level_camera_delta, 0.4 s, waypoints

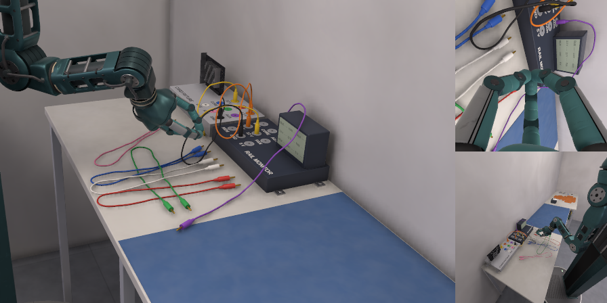R -38 569 1224, 75 58 32, 66 -63 -40, 0, tips 0 -8 153, 6 4 154, -7 4 153. Base. Camera 677, 3 45 89, 100 -6 0

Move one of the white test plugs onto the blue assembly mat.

R503548496522512528500t500504498i493496496m507496496 B500500500
